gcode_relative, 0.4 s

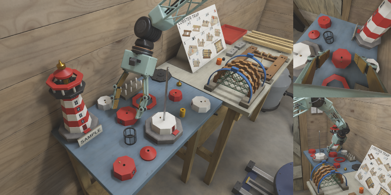R 878 636 54, -12 53 -84, 98 22 0, 110. Camera 375 1061 664, 52 -57 -64, -74 -67 0

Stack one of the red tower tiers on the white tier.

G91 G1 X-0.7 Y-0.3 Z-15.6
